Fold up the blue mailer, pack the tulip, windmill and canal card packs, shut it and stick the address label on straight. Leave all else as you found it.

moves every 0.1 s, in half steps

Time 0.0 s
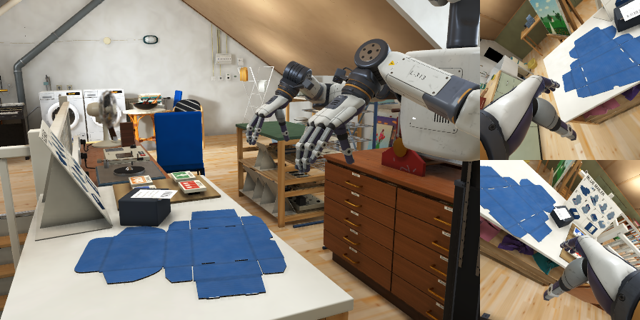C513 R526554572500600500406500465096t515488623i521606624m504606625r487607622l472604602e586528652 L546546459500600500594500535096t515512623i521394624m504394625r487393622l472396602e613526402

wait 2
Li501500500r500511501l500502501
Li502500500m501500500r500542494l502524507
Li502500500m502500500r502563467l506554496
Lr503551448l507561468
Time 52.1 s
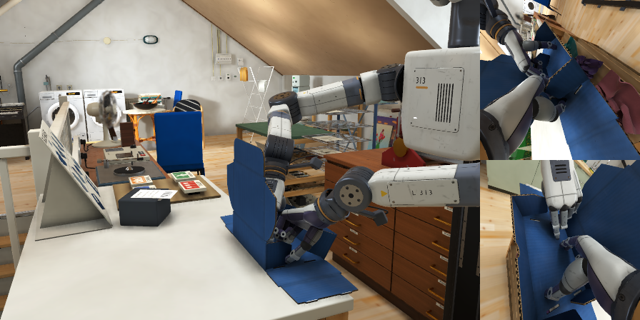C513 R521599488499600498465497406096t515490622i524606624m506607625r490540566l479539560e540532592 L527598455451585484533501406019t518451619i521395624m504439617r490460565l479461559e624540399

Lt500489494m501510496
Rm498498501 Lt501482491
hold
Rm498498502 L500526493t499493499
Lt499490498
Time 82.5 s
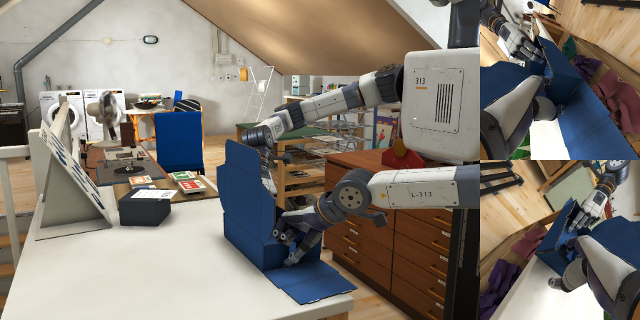C513 R511594506467594488539502408068t515506625i523589626m506588626r490540571l479539559e546540606 L526599454451586483533501406030t513455623i523387621m505435620r490459564l479461559e624540399

R497424485498508490500t500476498e488462501 Lt500504500i500499500m500496500r500500501
R503416473500522486500r500500498 Lt501519501i500502501m500488502
R511446463502536482500r501499492 L501512494t502551501i500506503m501474505r500501502
R511480456501546477500r501499492 Lt501568495i501507503m501469504
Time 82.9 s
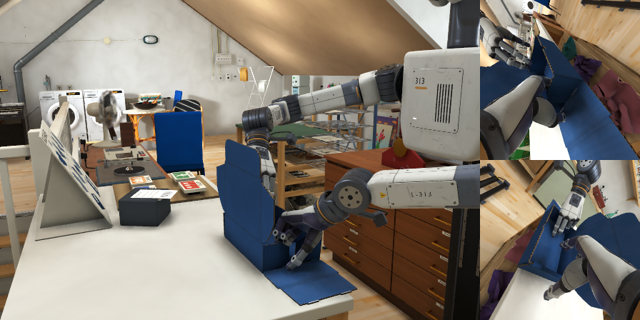C513 R513581501474596491526498403096t515488623i524606624m506606625r490541572l479539559e544534605 L527599454452586484533501406051t512471624i523389622m505421623r490459565l479461559e624540399

R508496453502548474500r500499495 Lt505564488i501507503m501475502
R508502455502550474500r500500498 Lt507542484i501508503m501485501
R509504454502550474500r500500499 Lt502503499i501508503m501493500
R511520456500546476500 Lt499488505i501509503r499500501
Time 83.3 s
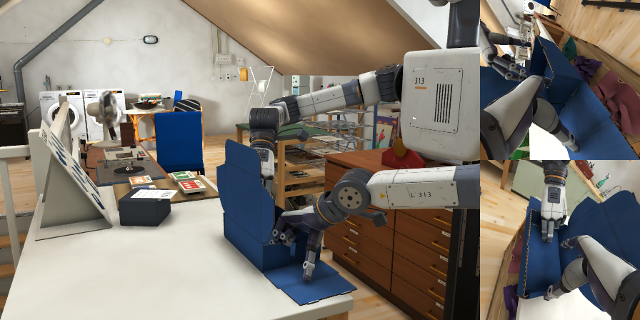C513 R516581492492600499488498401096t515488623i524606624m506606625r490540567l479539559e541534596 L526599454452586484533501406096t517526617i523391623m506395625r490460565l479461559e624540399

R508548463501540480500 Lt497485507
R504574475501528484500 Lt498489504i502509503
R502586489500514493500e509534484 Lt499495502i502510503r500500501
R499580496 L504486495
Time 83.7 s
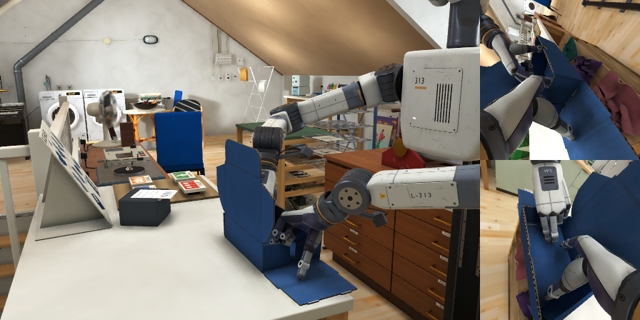C513 R517595487500600500471500404096t515488623i524606624m506606625r490540567l479539559e542540590 L526599455452586485533502406096t515512623i523393624m507394625r490460566l479461559e625540399

R500566500 L510438498i502511503
R500542500 L521400502500494497500i501505502e514454478
R502528503 L532392504507482495500i499496499e522450475
R501526504m500501501 L540422501513468494500i499493498
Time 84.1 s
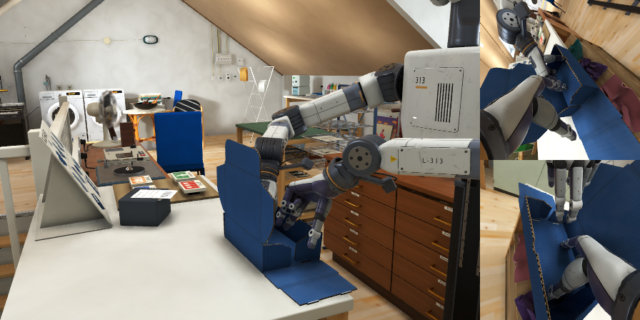C513 R517599487499600497471497404096t514488623i524606624m505606624r490540567l479539559e543544590 L532580455455588483541503409096t515512623i524399626m507394625r490460567l479461559e627533395

Rt501500500m501501501 L537456496518456490500
L536480492522450489500
L533490491524448488500
Rt501501500m501502502 L533494491523448491500
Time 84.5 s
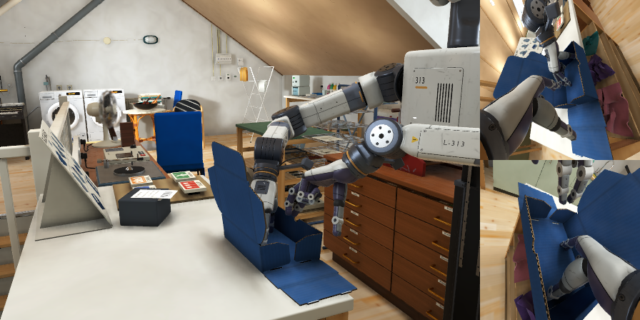C513 R517599487498600497471497404096t515487623i524606624m506606624r490540567l479539559e543544590 L539576454465592482566510425096t515512623i524397625m507394625r490460567l479461559e634532392

L533494491522446489500
L535494490522446489500
L534494489525448490500
Rm500502501 L534496489525448490500
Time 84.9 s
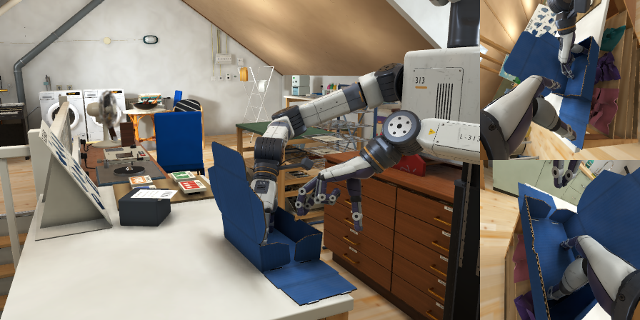C513 R517599487498600497471496404096t515488622i524606624m507606625r490540567l479539559e543544591 L548574453477596486588515456096t515512623i524397625m507394625r490460567l479461559e640535391

Rt501501500 L534494489522448489500
L536498489521448492500
Rt501502500 L540504487520448498500e523506498
Rt501503500 L543520482516448506500
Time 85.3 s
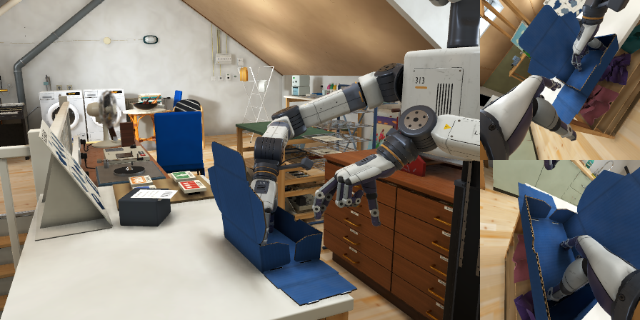C513 R517599487498600497471497404096t515487622i524606624m507606625r490540567l479539559e543544591 L557574451484599495599516497096t515512623i524397625m507394625r490460567l479461559e645537391

Rt501505501m500503501 L548538478508452519500
L551558479500458532500
L551568479494464541500
L545574481492468545500
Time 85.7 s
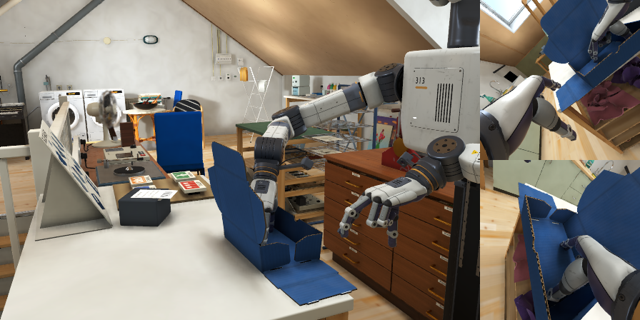C513 R517599487498600497471497404096t515488622i523606624m507607626r490540567l479539559e543544591 L567584446464593488589538524096t515512623i524397625m507394625r490460567l479461559e657544392

L538576485489472547500
Rt502505502m499502501 L528580490483476546500e534568535
R500526500507500495500 L518584495481482545500e519572541
L509572499483488539500
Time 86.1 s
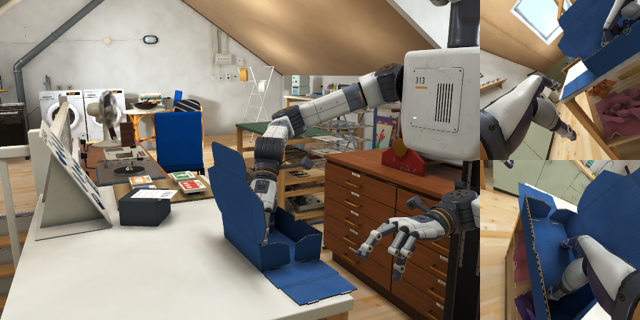C513 R517599487498600497471497404096t515488623i524606624m506606626r490540567l479539559e543544591 L572599444440575472568566531096t515512623i524397625m507394625r490460567l479461559e665557398

Rt502504500 L503542500491494521500
Rt502504500m500502500
hold
L495502496
Rt501503501
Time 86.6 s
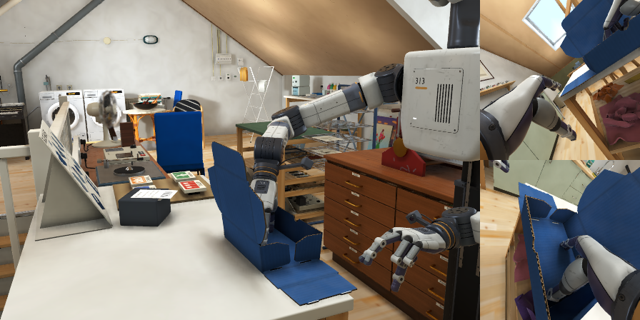C513 R517599487499600498471497404096t516489622i524606624m507607625r490540567l479539559e543544591 L573601445436571469564571530096t515512623i524397625m507394625r490460567l479461559e666562401

Rm499501501
hold
L497500495
R501526502
hold
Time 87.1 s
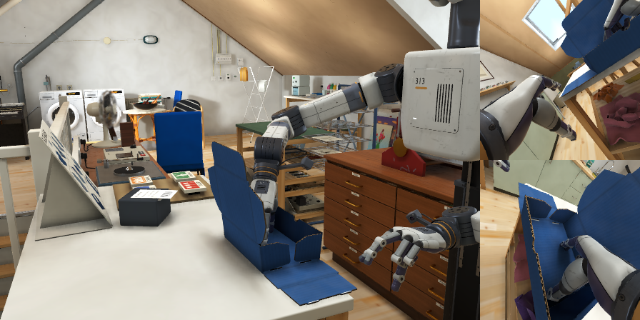C513 R517599487499600497471497404096t515488622i524606624m506606625r490540567l479539559e543544591 L573601444436571469564571530096t515512623i524397625m507394625r490460567l479461559e666562401

hold
L496508498
L496534498500500503500
L495564496497500507500
Rm500501501 L494582495496500508500
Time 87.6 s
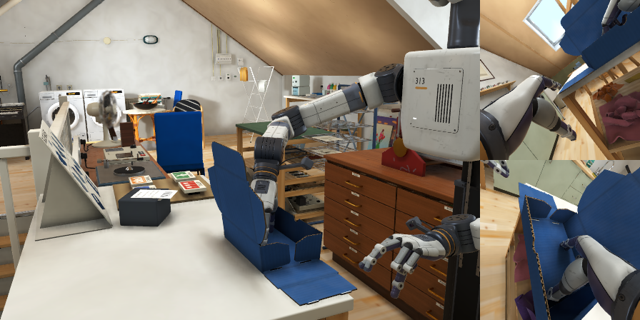C513 R517599487499600497471497404096t515489622i524606624m506607625r490540567l479539559e543544591 L572607444435569469562573530096t515512623i524397625m507394625r490460567l479461559e666564403

L493584493496500508500e488532525
L480572489496500508500
L466558482497500510500
L446536475497500510500
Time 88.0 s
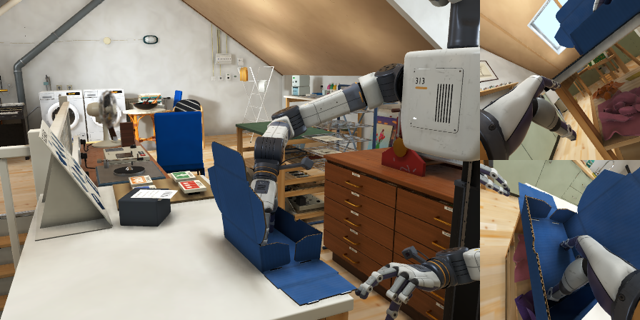C513 R517599487499600497471497404096t515489622i524606624m506607625r490540567l479539559e543544591 L570619442431564467558577527096t515512623i524397625m507394625r490460567l479461559e663570408

L438516470496500508500
Rt502503501 L454482473
L485454479500502500500
L499432488503506500500e512458465
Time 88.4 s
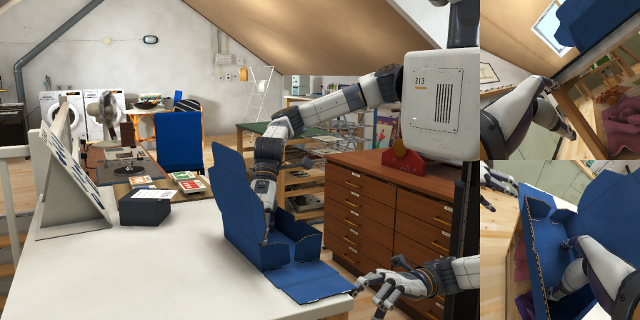C513 R517599487499600497471497404096t515488622i524606624m506606625r490540567l479539559e543544591 L561618437428560466554580526096t515512623i524397625m507394625r490460567l479461559e660570407

L498422497507508503500e511454463
L489416512512512506500
Rt502504501 L482412527515514507500m500498500
L477422543516510509500
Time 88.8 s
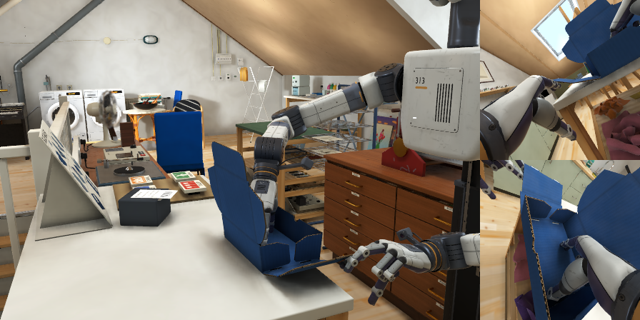C513 R517599487499600497471497404096t515489622i524606624m506606625r490540567l479539559e543544591 L560601440424559475554580527096t515512623i524397625m506395625r490460567l479461559e662562401

L470432555516506509500
L465448566513498508500i500496499e457534525
L464460571509492506500i501495498m500501500e444548542
L463474572505484504500i501495498e436560559
